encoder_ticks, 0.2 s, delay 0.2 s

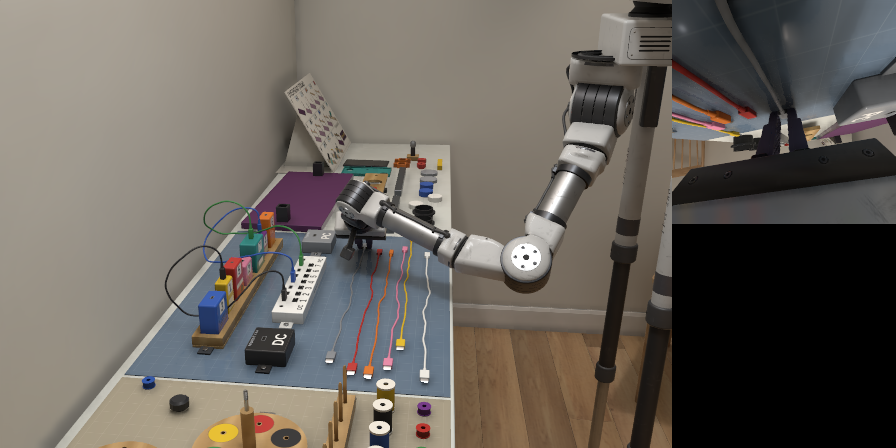R joints -62 43 75 99 -84 -87 -118, 720 -64 778, 0 -70 -71, 100 -1 0, 11. Torso joints 632. Base. Camera 552 1435 1381, 15 -93 -34, -99 -15 -2
1340,2541,2903,3176,1090,1061,707,11,632,0,0,2048

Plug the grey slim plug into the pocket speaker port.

1367,2623,2869,3214,1072,1026,710,0,631,0,0,2048
